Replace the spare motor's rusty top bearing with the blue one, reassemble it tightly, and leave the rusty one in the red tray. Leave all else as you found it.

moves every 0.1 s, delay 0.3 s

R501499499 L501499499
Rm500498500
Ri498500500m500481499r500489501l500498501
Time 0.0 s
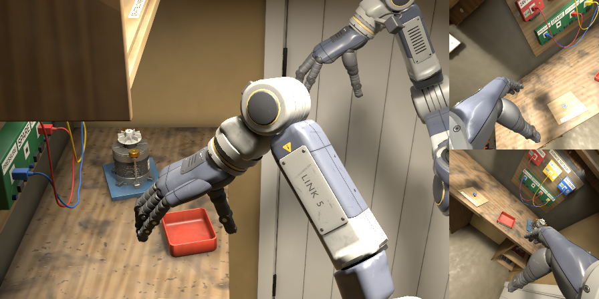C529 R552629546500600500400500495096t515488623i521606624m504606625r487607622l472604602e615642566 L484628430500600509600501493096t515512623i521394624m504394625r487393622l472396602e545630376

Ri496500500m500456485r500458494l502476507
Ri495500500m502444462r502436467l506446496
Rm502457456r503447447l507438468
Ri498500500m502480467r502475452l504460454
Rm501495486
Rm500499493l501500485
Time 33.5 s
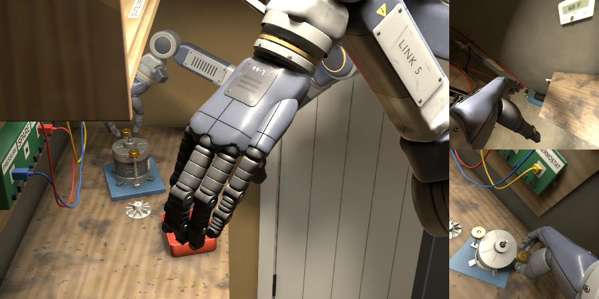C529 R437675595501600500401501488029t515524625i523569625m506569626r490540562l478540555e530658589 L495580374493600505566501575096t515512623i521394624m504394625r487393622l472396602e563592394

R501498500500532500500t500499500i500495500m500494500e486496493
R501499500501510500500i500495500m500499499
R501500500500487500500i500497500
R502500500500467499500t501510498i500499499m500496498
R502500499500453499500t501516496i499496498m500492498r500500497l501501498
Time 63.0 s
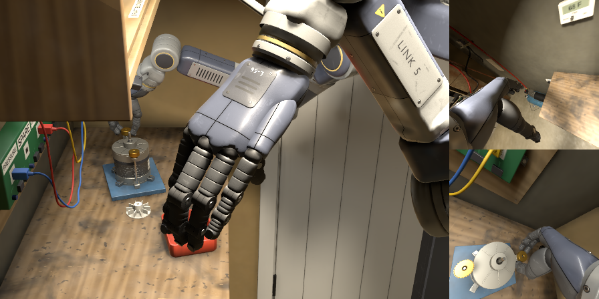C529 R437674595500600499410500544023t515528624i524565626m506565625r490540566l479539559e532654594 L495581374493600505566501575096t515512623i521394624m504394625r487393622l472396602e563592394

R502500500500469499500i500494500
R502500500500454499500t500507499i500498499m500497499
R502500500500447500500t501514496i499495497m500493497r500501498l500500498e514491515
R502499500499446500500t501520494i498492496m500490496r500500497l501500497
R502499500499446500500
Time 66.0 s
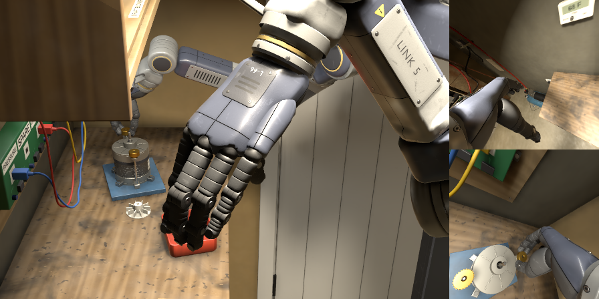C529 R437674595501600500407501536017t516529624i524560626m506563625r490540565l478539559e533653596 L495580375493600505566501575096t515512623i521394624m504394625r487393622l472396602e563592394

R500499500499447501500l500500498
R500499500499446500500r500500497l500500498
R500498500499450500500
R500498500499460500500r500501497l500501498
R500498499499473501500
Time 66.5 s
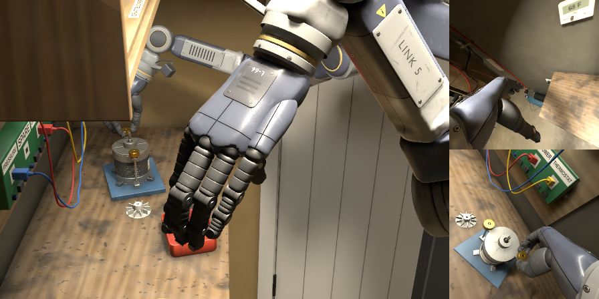C529 R437674595501600501423501436015t515530624i524560625m506562624r491540561l479540555e525641601 L495580374493600506566501575096t515512623i521394624m504394625r487393622l472396602e563592394

R500497499499486501500
R500496499r499501499l500501498
R500495499
R500494499
Rt499516495r500501499
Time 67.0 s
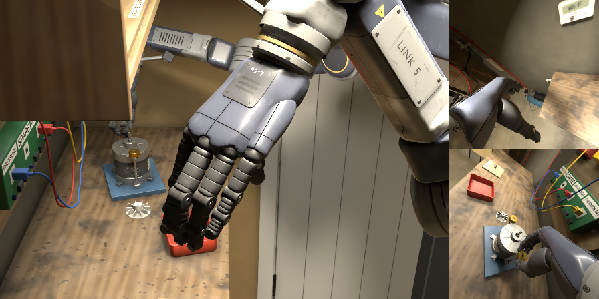C529 R437674595500600500465500406015t516531624i524560625m506562624r491541557l479541552e514631598 L495581374493600506566501575096t515512623i521394624m504394625r487393622l472396602e563592394

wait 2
R500497499t499510497i499494498m500496498
R500499498t500502500i500499500m500499500
R500499498500501500500t500499500i500501500m500501500
R500499499500504500500t500498500i500503500m500503500
R500499499500513500500t500497500i500504500m500504500e513509506
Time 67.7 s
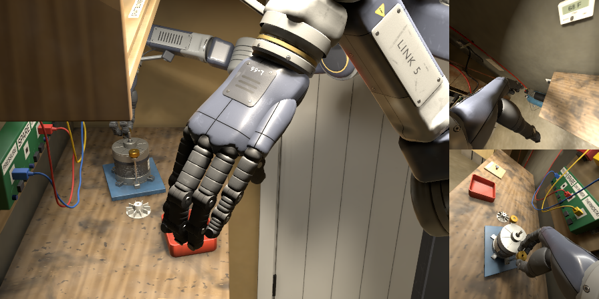C529 R437674595500600500466500406016t516531624i525561626m506562625r490542556l478542551e514631598 L495580374493600505566501575096t515512623i521394624m504394625r487393622l472396602e563592394

R501499499500524500500t500496500i500508500m500505500r500499502l500499501
R502499499500538500500t499496500i499506500
R502499500501549501500r500498506l501498505
R502499499500553501500t499500500l500499504
R501498498500553501500l501498504e521528491
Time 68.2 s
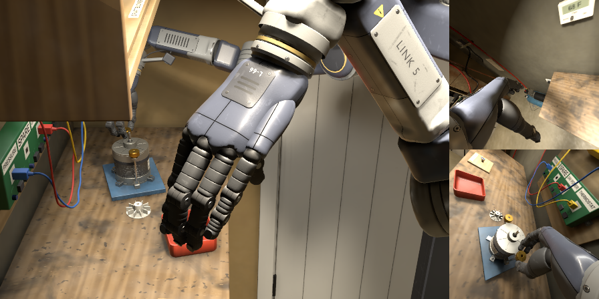C529 R437674595501600500448501415025t516526625i525565626m506566625r490542556l478542551e520635601 L495581374493600506566501575096t515512623i521394624m504394625r487393622l472396602e563592394

R501498498500552500500r500500502l501498503
R501498499500552500500t500504500i500497500m500499501r500500504l501499504
R501499499500554500500t500506500i500494500m500496501
R501499499500554500500t500506500l500501502
R501498499501546501500t500505500i500494500m500494500
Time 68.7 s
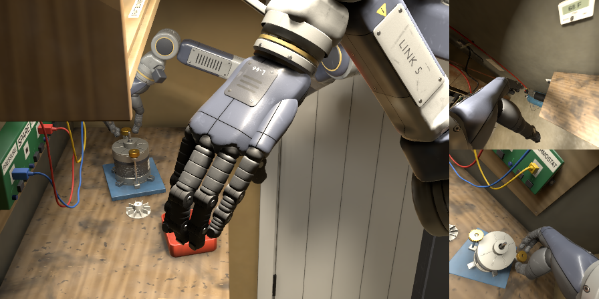C529 R437674595501600500400501493029t515525625i524569626m506568625r490540562l479539556e534651599 L495580374493600505566501575096t515512623i521394624m504394625r487393622l472396602e563592394

R501498500501534500500t500500499i500494500m500494500
R501499500500511499500i500494500m500499500e491495498
R501500500500486499500t501505498i499498499m500497498
R502500500500465499500t501513497i499497498m500495497r500500498l500500498
R503500500500452499500t502519495i499495497m500492496r500500497e520498515
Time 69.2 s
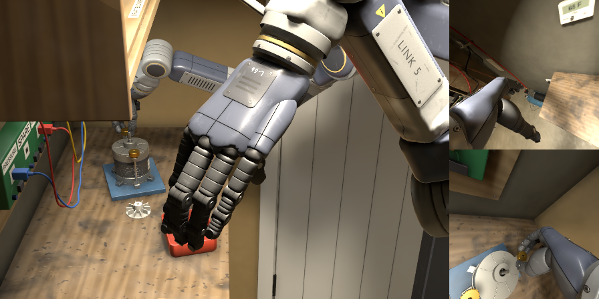C529 R437674595499600500431500573019t515529625i524561626m506563627r490540566l479539560e527654591 L495581374493600506566501575096t515512623i521394624m504394625r487393622l472396602e563592394

R502499500500447500500t500520495i499493498m500492497l501500497
R501499501500446500500t500518495i499493498r500500497l501501497
R500499501499446501500t499517495m499491497r500500497
R500500501499446501500m499491496l500500498
R500500501499446500500t498517494r500500497l500500498
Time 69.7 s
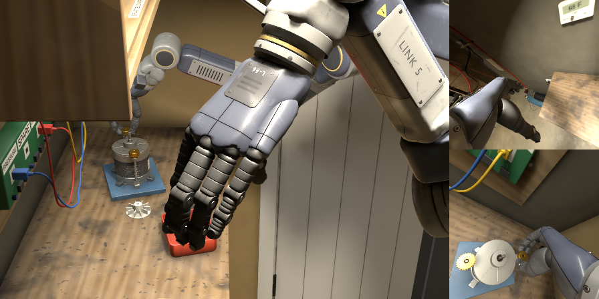C529 R437674594501600500400501507015t517532624i524560625m506563625r490540563l479539557e534652598 L496580374493600506566501575096t515512623i521394624m504394625r487393622l472396602e563592394

R500500501499446500500
R499499500499452500500m500492497r500501497l500501498
R499499500499462501500
R499498499499475501500
Rt496517495r499501498l500501498
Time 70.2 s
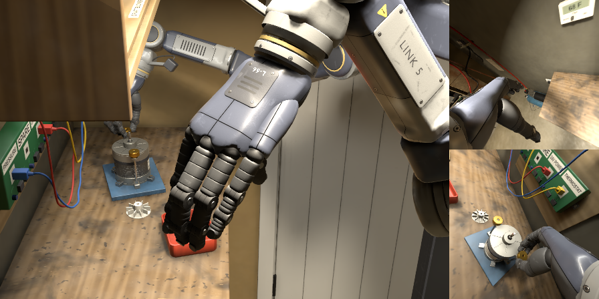C529 R438674595501600501440501420015t517532624i524560625m506562625r490540559l479540554e520637600 L495580374493600506566501575096t515512623i521394624m504394625r487393622l472396602e563592394

R499497499
R499495499500499501500
R499495499t496517494r500502499
hold
hold
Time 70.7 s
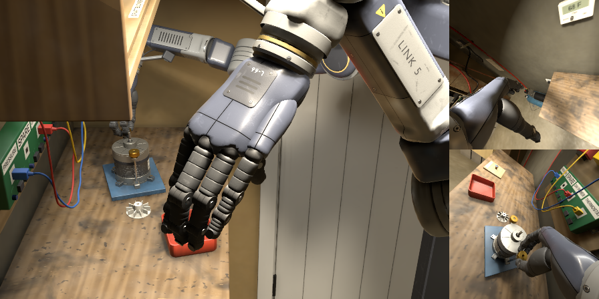C529 R438674595501600500465500406015t517531624i524560625m506563625r490541557l478541551e514632598 L495580374493600506566501575096t515512623i521394624m504394625r487393622l472396602e563592394

R499498498t498509498i499496499m500495499r499500500
R499500498t501500500i500499500m500499500r500499500
R499500499500501501500t500498500i500502500m500502500
R499500499500504500500t500498500i500503500m500503500e502500502
R500500499500513500500t499497500i500504500m500504500e512508507
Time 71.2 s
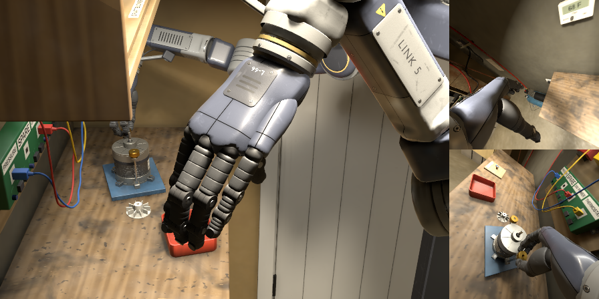C529 R438674595500600500466500406016t517531625i524561626m506563626r490542556l478541551e514632598 L495580374493600505566501575096t515512623i521394624m504394625r487393622l472396602e563592394

R501499499500524500500t499496500i500507500m500505500r500499502l500499501
R502499500500538500500t498496499r500498506l500499503
R502498500500549501500t498498499r500500505l501497504
R502498499500553501500i499501500r500499504l501499506
R501498497500553501500r500500502l500500504e521529490
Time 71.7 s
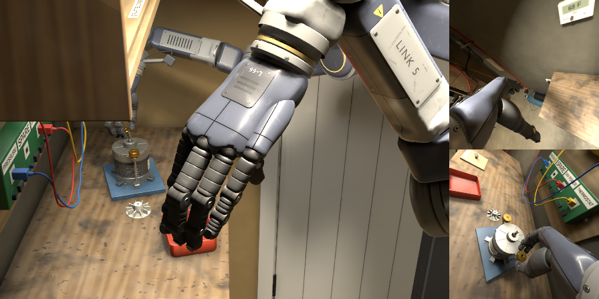C529 R437674595501600501442501419027t517526625i525567626m506568626r490541557l478541551e520636600 L495581375493600505566501575096t515512623i521394624m504394625r487393622l472396602e563592394

R500498498500552501500r500500502l500500503
R500498499500552500500t500502501i500497500m500496500r500500504l500500503
R501499499500554500500t500504501i500494500m500494500
R501499500500554500500t500504500
R501498500500546500500t500506500i500494500m500494500
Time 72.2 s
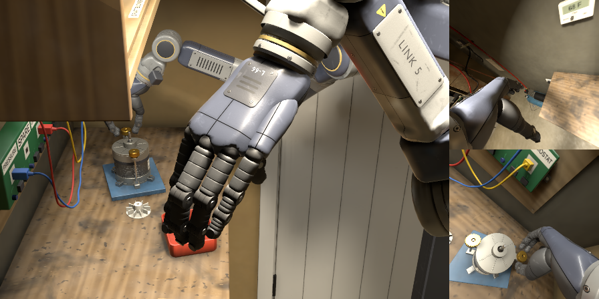C529 R437674595501600500401501512029t515525624i524568626m506569626r490540563l478539558e534654596 L495580374493600506566501575096t515512623i521394624m504394625r487393622l472396602e563592394

R501498500501534500500t500506500i500494500m500494500
R502499500501511500500t500501500i500494500m500498499
R502500500500486499500t501503499i500498499m500497498
R502500500500465499500t501510497i499496498m500494497r500500499l501500499e516500512
R502500499500452499500t501517495i498494497m500492497r500500497l501500497
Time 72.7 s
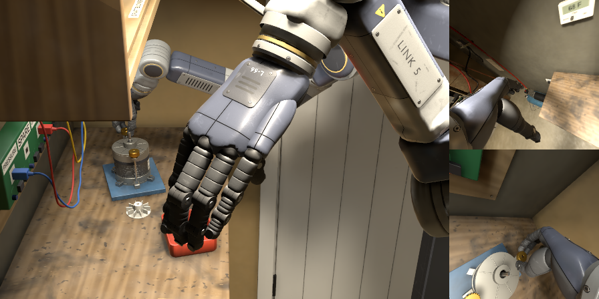C529 R437673595499600500430500572018t514529625i524560626m506562627r490540566l478539560e526655590 L495581374493600506566501575096t515512623i521394624m504394625r487393622l472396602e563592394

R502499499500447500500t501520494i498491497m500491497
R501499500499446500500r500500497
R501499500499446500500t500518494r500500497l501500497e495481514
R501499500499446500500
R501500500499446500500m500491496r500500497
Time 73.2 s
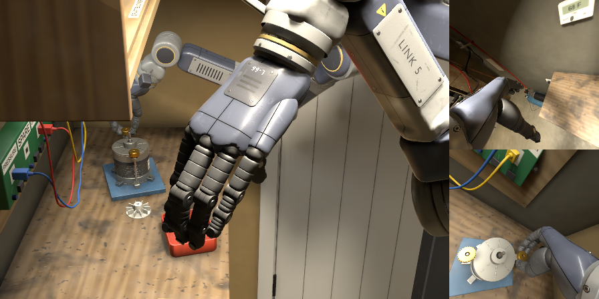C529 R437674595501600500400501506016t516531624i524561625m506562626r490540563l479539557e533655595 L495580375493600505566501575096t515512623i521394624m504394625r487393622l472396602e563592394

R501500499499445501500r500500497l500500498
R501499499499452501500
R501499500500463500500
R501498499500477500500r500501498l500501498
R501498499500490500500
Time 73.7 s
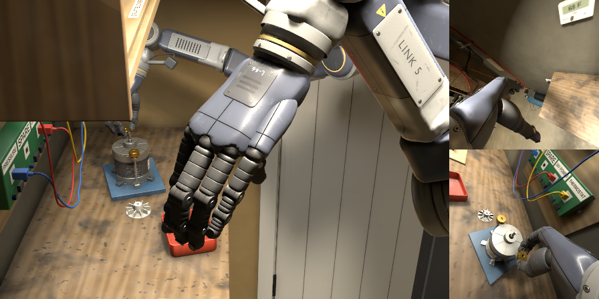C529 R437674595501600500447500415015t515530624i524560625m506561625r491540559l479539554e519638599 L495580374493600505566501575096t515512623i521394624m504394625r487393622l472396602e563592394

R501497500
R501496500r499501499l500501499
R501496499
hold
Rr500502499l500501500
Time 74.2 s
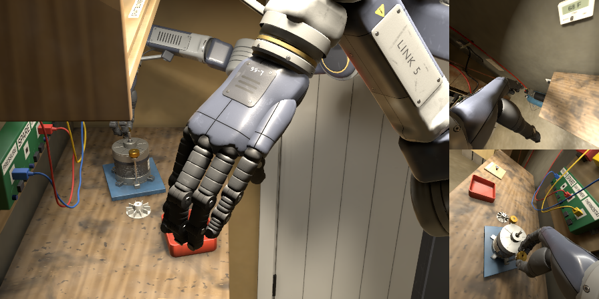C529 R437673595501600500466500406015t515530624i524560625m506561625r491541557l479540552e513632597 L495580375493600505566501575096t515512623i521394624m504394625r487393622l472396602e563592394

hold
hold
R501493500
R501486500
R500483504500505501500
R498486511500512501500e505495508
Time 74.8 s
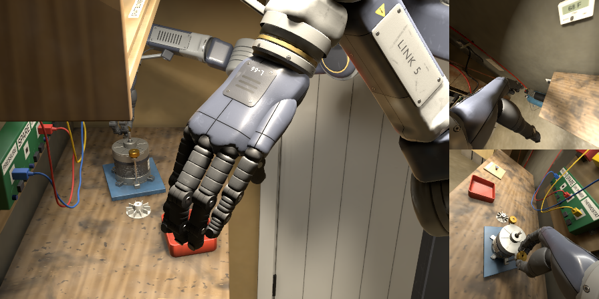C529 R437672595501600500466500406015t515530624i524560625m506561625r490543556l478542551e513631597 L495580374493600505566501575096t515512623i521394624m504394625r487393622l472396602e563592394

R496491517500516500500
R496496519500518500500
R495498519500518500500
R495499519500518500500
R495499519501519500500
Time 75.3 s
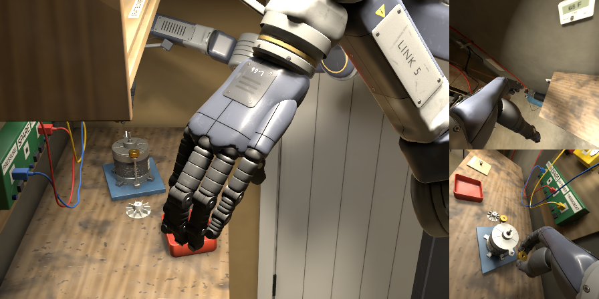C529 R435666600501600500449500414015t515530624i524560625m506561625r490543556l478542551e515629600 L495580374493600506566501575096t515512623i521394624m504394625r487393622l472396602e563592394

R496499518501519501500
R496499518500519501500
R496499519500518500500
R495499519500518500500
R495500519501519501500
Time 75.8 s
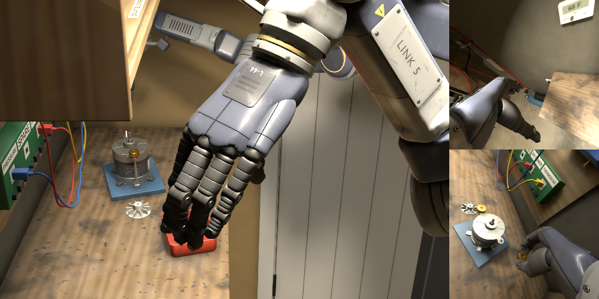C529 R432667611500600500423500437015t515530624i524560625m506561625r490543556l478542551e519631602 L495580374493600505566501575096t515512623i521394624m504394625r487393622l472396602e563592394

R495506519501519501500
R495514519500518500500e503502500
R496528516500516500500e502507498
R498542513500513500500
R499550508500509500500
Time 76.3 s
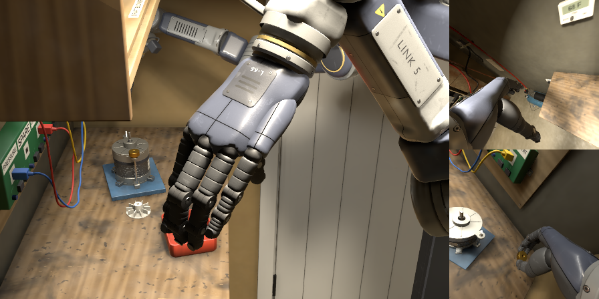C529 R429669622500600500405500468015t515530624i524560625m506561625r490543556l478542551e521632603 L495580374493600505566501575096t515512623i521394624m504394625r487393622l472396602e563592394

R499550503501504501500
R501541501501501501500
R502528500
R502514499
R501506499t500517495m499492497
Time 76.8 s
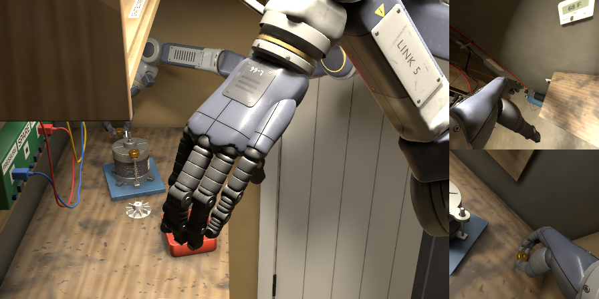C529 R427693627500600499401500485015t515530624i524560625m506561625r490543556l478542551e521639600 L495580375493600505566501575096t515512623i521394624m504394625r487393622l472396602e563592394

R501502499t500508498i499496499m500496499
Rt500499500i500501500m501500500
Rt501498500i500502500m501501500
Rt501497500i500503500m500503500
Rt500497500i500504500m500504500
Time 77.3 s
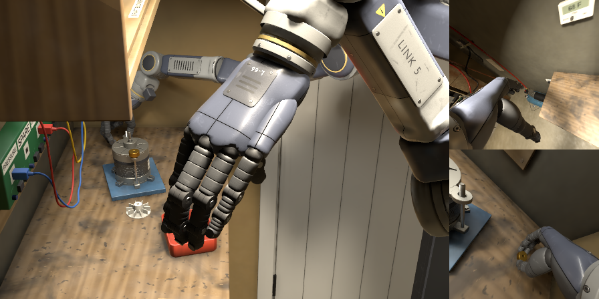C529 R427699627500600500401500485016t514530624i524560625m506562626r490543556l478542551e520641597 L495580374493600505566501575096t515512623i521394624m504394625r487393622l472396602e563592394

Rt500495500i500507500m499506500r500498502l500499502
Rt500498500r500499504
Rr500497505l501498505
Ri500501500r500499506l500499503
Rm500500499
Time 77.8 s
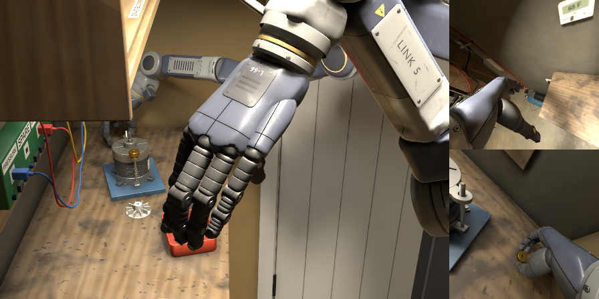C529 R427699627500600500401500485027t515525625i524567625m506567626r490542557l478541552e520641597 L495580374493600505566501575096t515512623i521394624m504394625r487393622l472396602e563592394

Rr500500504l501499503
hold
Rr500500502l501499503
hold
R502496500r500500501
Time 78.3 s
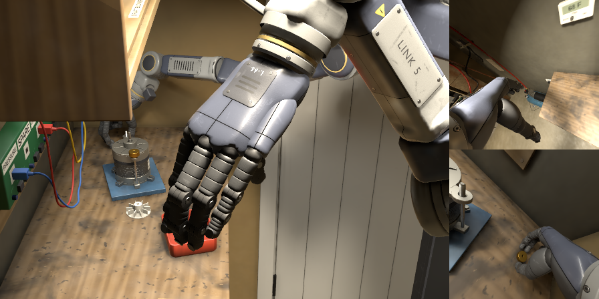C529 R427699627500600500401500485029t515525625i524569625m506569625r490540565l479539558e520641597 L495580374493600505566501575096t515512623i521394624m504394625r487393622l472396602e563592394

R502489500l500500501
R502479499
R501463498500501500500e506491510
R502451497500502500500
R504445492500504500500
R506447485500508500500
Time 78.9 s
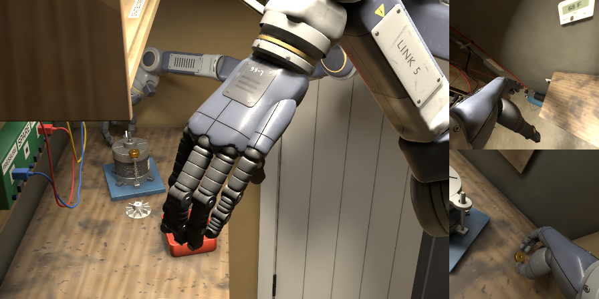C529 R427693627500600500401500485029t515525625i524569625m506569625r490540566l479539559e522639600 L495580375493600505566501575096t515512623i521394624m504394625r487393622l472396602e563592394

R509452477500513500500
R511461470500516500500
R512474465500518500500e510504504
R512484463499519500500
R512492463499519500500
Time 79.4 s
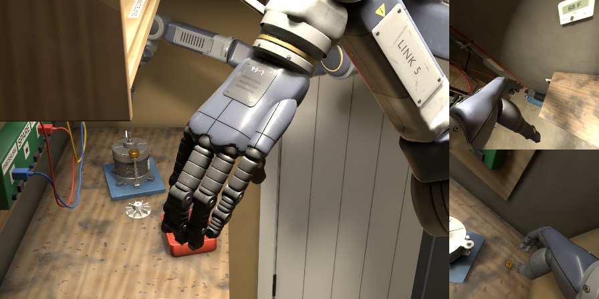C529 R429668621500600500400500497029t515525625i524569625m506569625r490540566l479539560e527637604 L495580374493600505566501575096t515512623i521394624m504394625r487393622l472396602e563592394

R512496463499519500500
R512499463500519500500
R512499463500520500500e491505491
R513499463499520500500e487502491
R513499464499519500500
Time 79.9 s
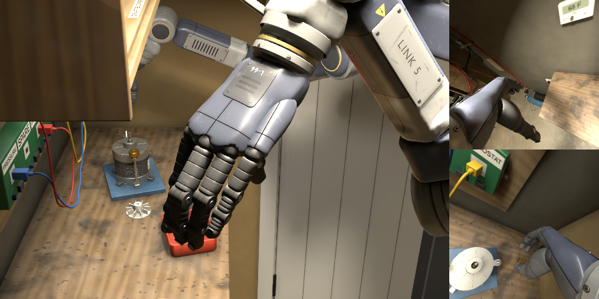C529 R436661599500600500406500535029t515525625i524569625m506569625r490540566l479539560e530643603 L495580374493600505566501575096t515512623i521394624m504394625r487393622l472396602e563592394

R512499464500519499500
R512500464500519499500
R512504465500519500500
R511508469500517500500e482503481
R507514480500510500500e492504488
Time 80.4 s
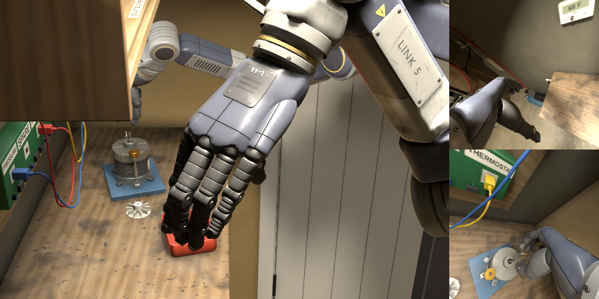C529 R441661582500600500423500563029t515525625i524569625m506569625r490540566l479539560e524645598 L495580374493600505566501575096t515512623i521394624m504394625r487393622l472396602e563592394

R504516492
R502510499499501500500
hold
hold
hold
